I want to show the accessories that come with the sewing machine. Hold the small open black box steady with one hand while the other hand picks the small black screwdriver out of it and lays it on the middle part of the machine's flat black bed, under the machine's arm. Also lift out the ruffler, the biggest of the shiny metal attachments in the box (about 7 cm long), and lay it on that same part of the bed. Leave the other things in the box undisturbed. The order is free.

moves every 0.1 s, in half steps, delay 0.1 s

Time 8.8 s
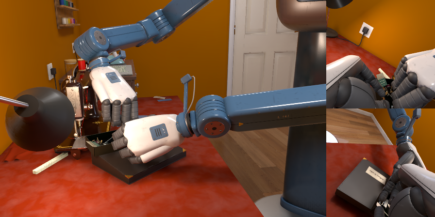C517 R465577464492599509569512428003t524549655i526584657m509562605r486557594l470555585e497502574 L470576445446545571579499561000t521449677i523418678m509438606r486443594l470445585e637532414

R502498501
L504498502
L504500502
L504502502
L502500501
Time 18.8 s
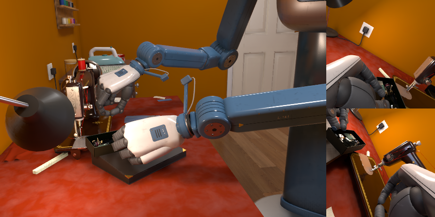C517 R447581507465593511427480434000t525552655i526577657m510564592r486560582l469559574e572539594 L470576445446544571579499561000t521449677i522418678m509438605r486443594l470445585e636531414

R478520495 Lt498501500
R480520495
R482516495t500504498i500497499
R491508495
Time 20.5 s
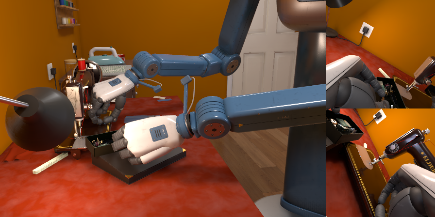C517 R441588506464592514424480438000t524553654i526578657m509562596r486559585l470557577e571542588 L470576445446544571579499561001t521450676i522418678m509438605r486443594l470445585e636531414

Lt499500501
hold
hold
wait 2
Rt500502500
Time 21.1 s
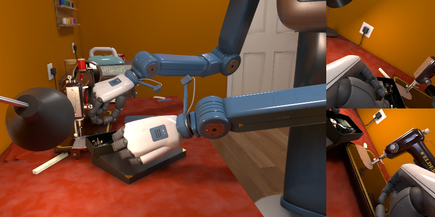C517 R441587506464592514424480438000t524553654i526578657m509562596r486559585l470557577e571542588 L470576445446544571579499561000t521449677i522418678m509438605r486443594l470445585e636531414

Rt500501500i500499499
Rt500500499i500501500
Rt500499499
Rt500498500i500502500
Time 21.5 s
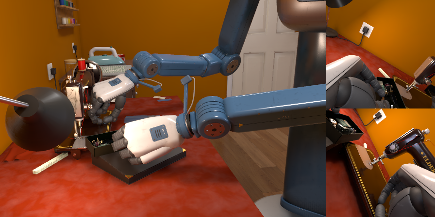C517 R441587506464592514424480438000t524553654i526579657m509562597r486559585l470557577e571542588 L470576445446544571579499561000t521449677i522418678m509438605r486443594l470445585e636531414

Rt500495501i499506500m500500503r500500503l500500502
Rt500493501i499508500m500499505r500501504
Rt500495501m500500507r500501505l500500502
Ri500502499m500500503r500500503l500500502
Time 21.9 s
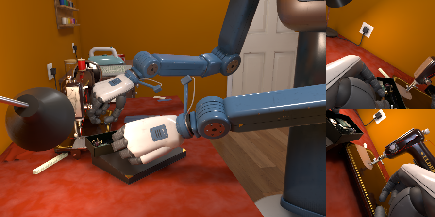C517 R441587506464592514424480438006t524547654i525587657m509561602r486559589l469557579e570542588 L470576445446544571579499561000t521449677i522418678m509438605r486443594l470445585e636531414

Rm500501503r500500503l500500502
Rt501498501r500499502l500500502
Rl501500502
Rm500500501r500499501l501500502
Rr500499501
Rr500499501l500499501
R504492500l500499501
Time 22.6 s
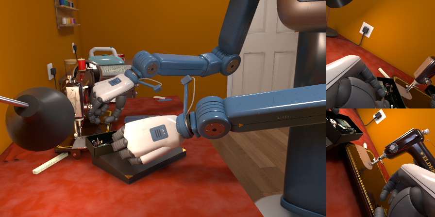C517 R441587506464592514424480438007t524546654i525587656m509562605r486558593l469557583e570542588 L470576445446544571579499561000t521449677i522418678m509438605r486443594l470445585e636531414

R506482501l501499501
R509472500
R511468501t500501499
R516470499499494497500
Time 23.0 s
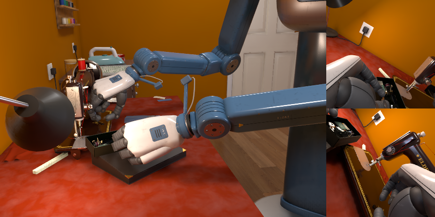C517 R442583506464592514424479438008t525545655i525587656m509562605r486557594l470555584e571541589 L470576445446544571579499561000t521449677i522418678m509438605r486443594l470445585e636531414

R520474496498486495500
R525478495499480493500t500501500
R529480497500478491500
R534478495500474491500
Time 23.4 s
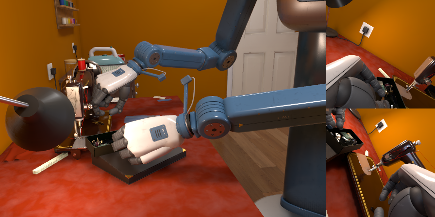C517 R446579505466593510430482431007t525546654i525587656m509562605r486557594l470555584e568537596 L470576445446544571579499561000t521449677i522418678m509438605r486443594l470445585e636531414

R537476494498472490500
R539476493499470488500
R541474494500468487500
R542474492500466487500
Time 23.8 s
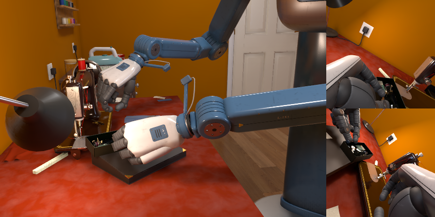C517 R453575504470595504445486418007t525547654i525587656m509562605r486557594l470555584e560526609 L470576445446544571579499561000t521449677i522418678m509438605r486443594l470445585e636531414

R542474492498466486500
R532480494498476490500
R516488499498488495500
R504496500 Li499499501
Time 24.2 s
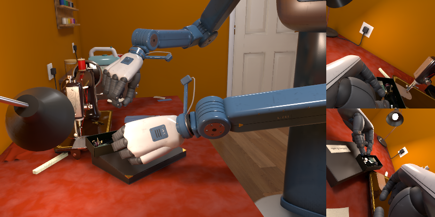C517 R461571503476597499461490409007t525547654i525587656m509562605r486557594l470555584e550511620 L470576445446544571579499561000t521449677i522418678m509438605r486443594l470445585e636531413

hold
hold
Lt499501500
Rt500500501i500501502
Rt500493508i498509510
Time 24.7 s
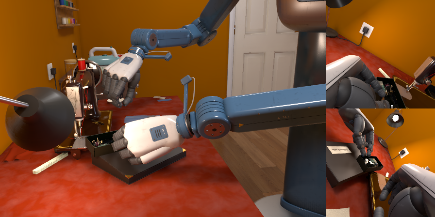C517 R460571503477597498462489408007t525547655i525587657m509562605r486557594l470555584e549510621 L470576445446544571579499561000t521449677i522418679m509438605r486443594l470445585e636531414

Rt499476520i495530521
Rt500456521i496549518 Li500498500
Rt499454511i499542507 Lt500501501
Rt497466501
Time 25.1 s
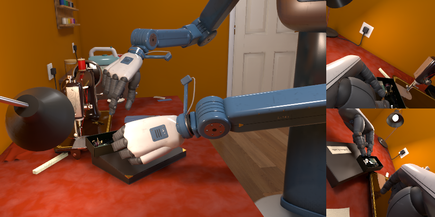C517 R460571503477597498462489408075t524503678i521637679m509562605r486557594l470555584e549510621 L470576445446544571579499561000t522450677i523418678m509438605r486443594l470445585e636531414

Ri501511497 Li499498500
Rt498492498 Lt499501500
Rt500497499
Li499498500
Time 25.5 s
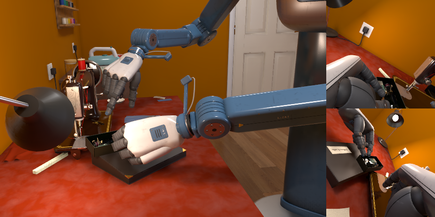C517 R460571503477597498462489408099t521485675i522648676m509562605r486557594l470555584e549510621 L470576445446544571579499561001t522450677i522418678m509438605r486443594l470445585e636531414

hold
hold
R505494487503494499500t500507501i500491502e479496494 Lt498500499
R506490474503486499500t500511501i500487502e457486492
R505486469503480499500t500512501i500486501e444476492
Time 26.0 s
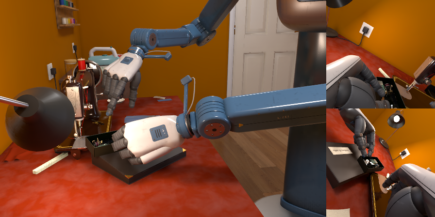C517 R461570501477597499464490407092t522489676i522642677m509562605r486557594l470555584e548510621 L470576445446544571579499561000t522449676i522417678m509438605r486443594l470445585e636531414

R505488469504480497500t500510500i500489500
R505486469504482497500t500510500i500490500 L504502502
R506486470504482497500t500510500i500490500
R506486470504480497500t500511500i500490500 L504500502
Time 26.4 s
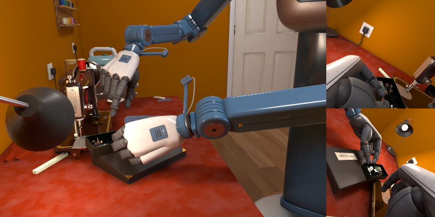C517 R462568493479598499479494402067t522505677i522624678m509562605r486557594l470555584e534503618 L470576445446544571579499561001t522450676i522418678m509438605r486443594l470445585e636531414

R505488469503480499500t500511500i500490500 Li499498501
R505488469503482499500t500511500i500490500 Lt498500501
R506488470504482497500t500511500i500490500
R506486470504480497500t500510500i500489500
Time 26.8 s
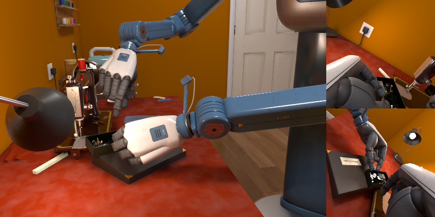C517 R462566487480598499492498400046t522519677i522611678m509562605r486557594l470555584e524498615 L470576445446544571579499561000t521450677i522418678m509438605r486443594l470445585e637532414

R505486469503480499500t500510500i500489500 Lt498499500
R505486469503482499500t500509500i500489500
R505486469504482497500t500510500i500490500
R505486469502482496500t500510500i500489500
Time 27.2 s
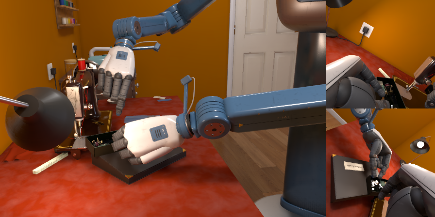C517 R463563480481598500506501400027t522532677i522597678m509562605r486557594l470555584e514493610 L470576445446544571579499561000t521449677i522417678m509438605r486443594l470445585e637532414

R505486469501482498500t500510500i500489500
R505488469503482499500t500510500i501489500 L504500502t498500499
R505488469503480499500t500510500i500495500 Li499499500
R505486469504480497500t499500500
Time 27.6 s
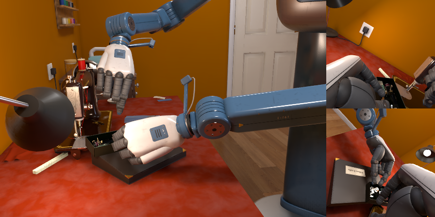C517 R463562475482598500518503402009t522543677i523585678m509562605r486557594l470555584e509492605 L470576445446544571579499561000t521449677i522417678m509438605r486443594l470445585e637532414

R506486470504482497500t500509497i501489497m500500498r500500498l500500499
R503488468503482499500t500501500i500498500m499500500r499500500l500500501
R500490469503482499500t500503501m500500501r500500501l500500501 Li499499501
R494492472503482499500t500500501r500500501
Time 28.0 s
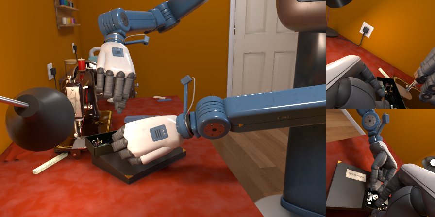C517 R464560468483599500532506405001t521548676i523580677m509562605r486557593l470555585e503493597 L470576445446544571579499561000t521449676i522418678m509438605r486443594l470445585e637532414

R490496475501484498500t501507498i501493498m500500499r500500499l500500499
R488498476502486496500t500502500i500501500m499500500r500500499l501500500
R485500477501486498500m499500500r499500500
R480500478501486498500m500500501r500500501
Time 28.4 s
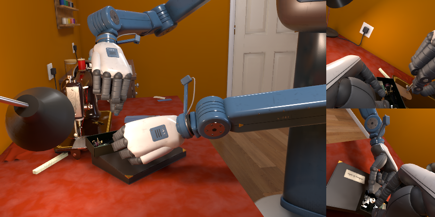C517 R462559462485599500543507410000t522551676i523579677m508562605r486557593l470555585e500496589 L470576445446544571579499561000t521449676i522418679m509438605r486443594l470445585e637532414

R479504480501486498500 Lt499500500i500498499
R478504482503486499500
R477504484502488501500
R477504484500490500500 L504498502
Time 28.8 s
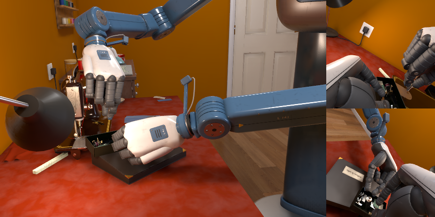C517 R457561458486599500552507415001t521550677i523582678m509562606r486557594l470555585e497499580 L470576445446544571579499561000t521449676i523417678m509438605r486443594l470445585e637532414

R478504487500490500500 Li499499501
R479504487502492501500 L504500502
R482504487502492501500 Lt498500501
R483502489500492500500
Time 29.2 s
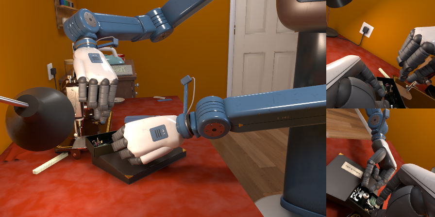C517 R451562455487599499558507419001t521550677i523582678m509562606r486557594l470555585e495501570 L470576445446544571579499561000t521449677i522418678m509438605r486443594l470445585e637532414

R485502490500492500500
R487502491502494501500
R488500492502496501500
R492500494500496500500 Lt498501499
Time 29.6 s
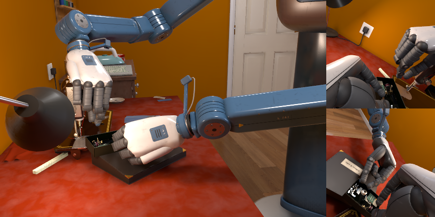C517 R448563453487599499562507422001t521550677i523582678m509562606r486557594l470555585e494502565 L470576445446544571579499561000t521449677i522418678m509438605r486443594l470445585e637532414

R494500495500496500500
hold
L504500502
R502498501 Lt499500500
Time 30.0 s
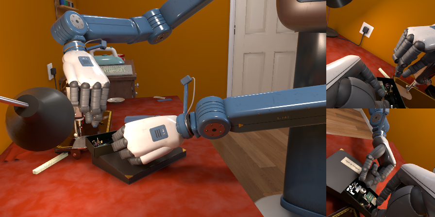C517 R447564452488599499564507423001t521550677i523582678m509562606r486557594l470555585e493502563 L470576445446544571579499561000t521449676i522418678m509438605r486443594l470445585e637532414

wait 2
R511512488
R519526476
R521534472499500502500
R513530479
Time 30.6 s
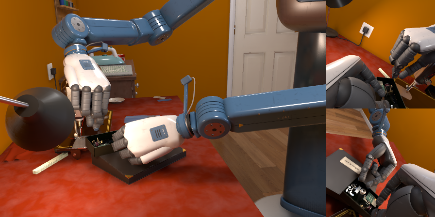C517 R449568449488599499564507423001t521550677i523582678m509562606r486557594l470555585e495504560 L470576445446544571579499561000t521449676i522418678m509438605r486443594l470445585e637532414

R509528491
R504524500
R501518503
R501514503
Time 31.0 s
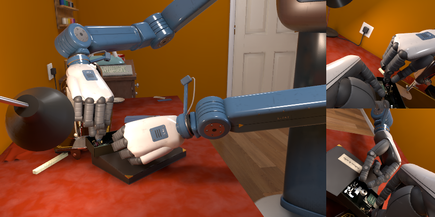C517 R450573447487599499564507423001t521550677i523582678m509562606r486557594l470555585e496506559 L470576445446544571579499561000t521449676i522418678m509438605r486443594l470445585e637532414

R504508502t500499500
R508502502
R510498503 Lt499501501i499500500
R510498503t500498500
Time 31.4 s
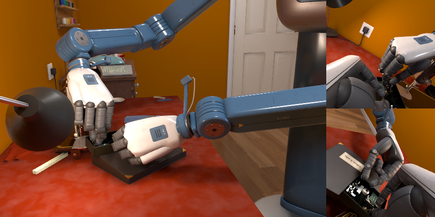C517 R450576447487599499564507423000t521551676i523582678m509562606r486557594l470555585e496507559 L470576445446544571579499561000t521449676i522418678m509438605r486443594l470445585e637532414

R510498503
R510498503
R510498503
R510498503
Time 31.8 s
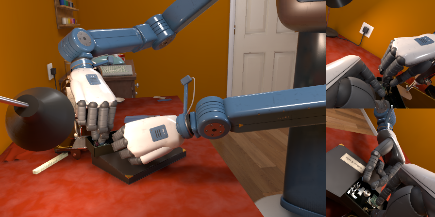C517 R452576448487599499564507423001t521550676i523582678m509562606r486557594l470555585e497507561 L470576445446544571579499561000t521449677i522418678m509438605r486443594l470445585e637532414

R504498504
R502498505t500501500 Lt498500500
hold
Lt499500499
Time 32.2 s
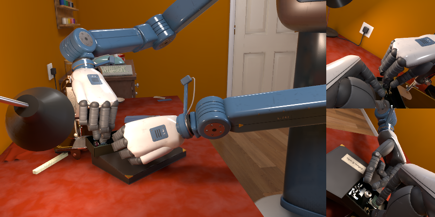C517 R452576448487599498564507423001t521550676i523582678m509562606r486557594l470555585e497507561 L470576445446544571579499561000t521449677i522418678m509438605r486443594l470445585e637532414

hold
Rt501499501
hold
Rt501498501
R505498503498502499500
R506500505497504496500
